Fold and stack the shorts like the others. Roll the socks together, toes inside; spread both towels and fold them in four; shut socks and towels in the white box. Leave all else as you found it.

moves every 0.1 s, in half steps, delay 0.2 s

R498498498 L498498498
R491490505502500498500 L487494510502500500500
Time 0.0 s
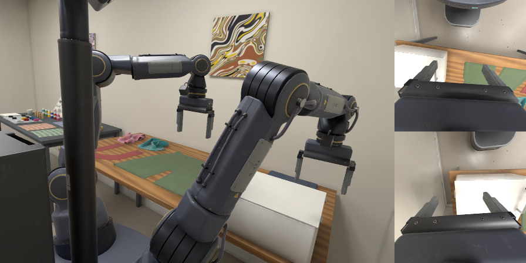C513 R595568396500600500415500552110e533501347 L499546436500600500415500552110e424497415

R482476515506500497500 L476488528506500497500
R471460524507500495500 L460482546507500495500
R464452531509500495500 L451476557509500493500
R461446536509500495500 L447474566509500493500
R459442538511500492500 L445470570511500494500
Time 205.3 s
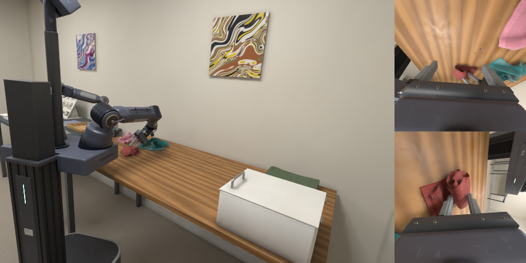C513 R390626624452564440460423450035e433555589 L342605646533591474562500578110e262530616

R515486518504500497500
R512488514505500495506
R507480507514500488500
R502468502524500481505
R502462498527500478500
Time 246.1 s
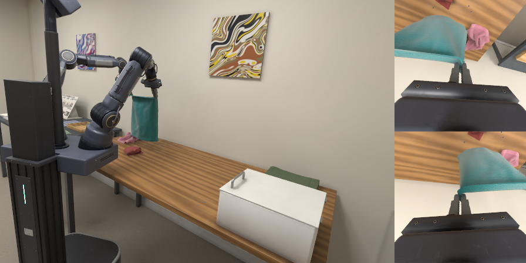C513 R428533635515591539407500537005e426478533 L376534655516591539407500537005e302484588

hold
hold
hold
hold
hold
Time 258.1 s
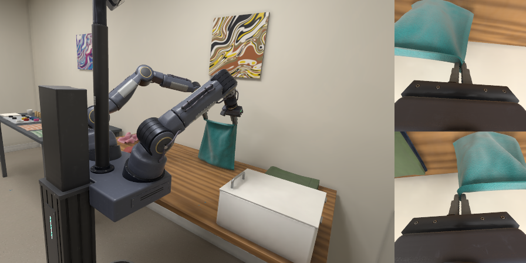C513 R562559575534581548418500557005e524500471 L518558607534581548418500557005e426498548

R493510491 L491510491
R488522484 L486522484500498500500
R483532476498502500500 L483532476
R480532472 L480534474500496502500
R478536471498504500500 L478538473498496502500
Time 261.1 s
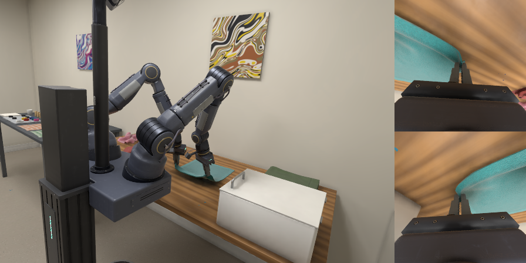C513 R521623517525596515448500586005e522499474 L477623548506596528402500518005e440497529

R475528463495508509500 L473526463490490499500
R473526465495508509500 L473526465490492499500
R475522467495508507500 L476522469492494501500
R480518472497506506500 L478518475492496501500
R485510482 L486510484
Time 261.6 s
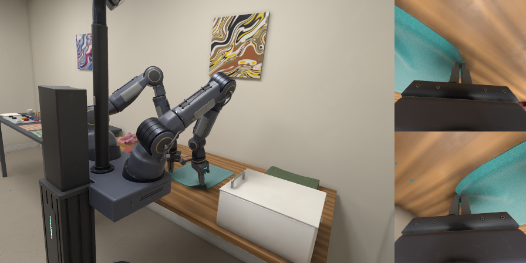C513 R515631507518598509456500590005e525504475 L470631539502598520401500510005e443500527

L491504495498498500500
hold
hold
hold
hold
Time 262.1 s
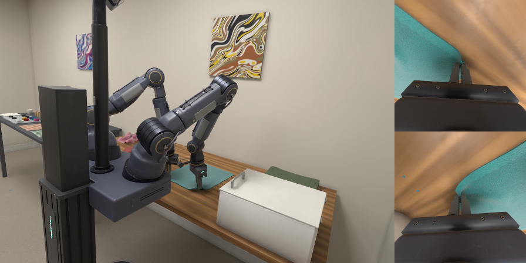C513 R513633504516598507457500591005e526505475 L467633536501599517400500508005e444500527

R500504500 L498504498
R500508498500500500510 L498508498500500500510
R499508496500500500506 L496506499500500500505
R501504492500500500516 L492502501500500500515
R501500490 L488500500
R501500492500500500521 L488500500500500500521
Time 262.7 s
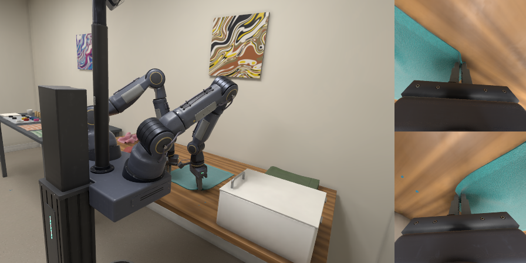C513 R513635504516598508457500590005e527506475 L467634536501599517400500509006e445501526

R501500492 L490500499e502500500
R501500492 L492500501e502500500
L492500501e500502500
R499500496 Le500502500
R501498492 L490500499e500500498
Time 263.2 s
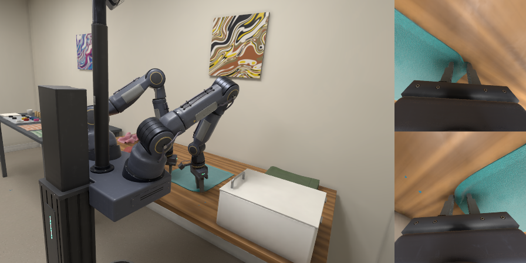C513 R514635502515599507457500590031e528506474 L465635536501599517400500509031e445501525

R504498485 L482498501e501498494
R507498479500500500503 L474498500e501496490
R511498474 L472498502502500498503e502494488
R511500474 L470500500e504498483
R511500474500500498505 L470500502500500500504e505498479
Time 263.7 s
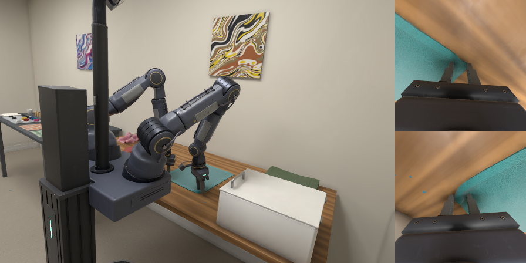C513 R515635499515599507457500590031e529506471 L461635536501599517400500509031e446500523

R509498477 L472500502e505500481
R507494479500500500500 L476496501
R504480487 L484480500
R501462492500500500504 L490462499500500500504
R499452496 L490452501
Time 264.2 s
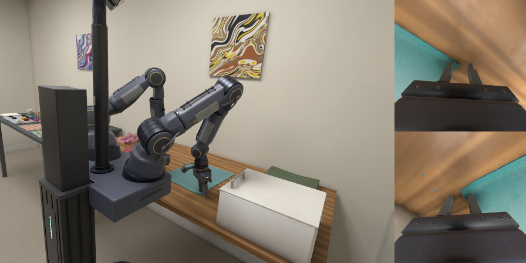C513 R518634493515599507458500591036e530504466 L455634537502598517400500509035e445498519

R499450496 L490450501
R498454500500496500500 L493454505500504500500
R495456507500492498500 L497458508502508500500
R494452515502488498500 L496454513502510500500
R494446517502486498503 L496446515502512500503
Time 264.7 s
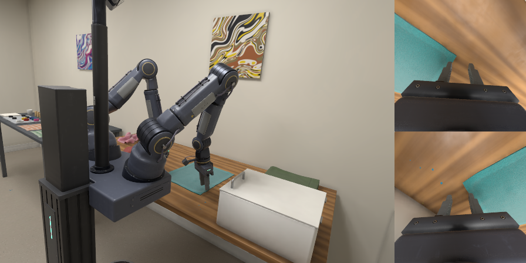C513 R519623492515598508456500590040e521491461 L453623538502598517401500510039e431488527

R493440519502486498500 L496440517502514500500
R491432521502484498504 L497434519502516500505
R491428521500482498500 L497430519502516500500
R491428521500482498500 L497426519502516498500
R491426523502482500500 L497424521504518497500
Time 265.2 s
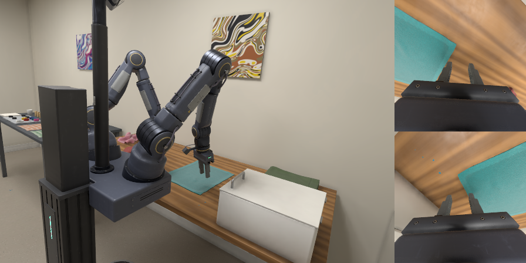C513 R517607497516598511445500583044e512482450 L453607542505598519403500523044e412480533

R491424523502482500503 L495424523504518499500
R493424523502480498500 L497424521502516500500
R493426523502480498500 L497426521502516500503
R493428523502482498500 L497428521502516500500
R491430521502484498500 L497432519502516500504
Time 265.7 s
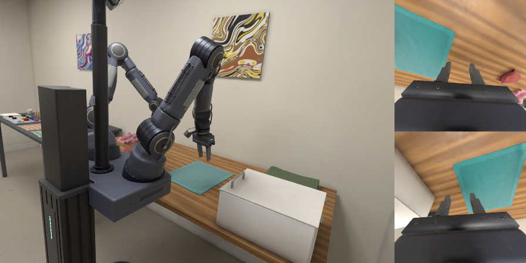C513 R515588503516598515431500573047e503476437 L453588548509598520407501537044e391474532

R491436519502484498500 L496436517502516500500
R492442517502486498503 L496442515502514500505
R496450515502488500500 L498450512502512500500
R495458511500490500500 L497460510502508500500
R497474506500494500500 L499474506
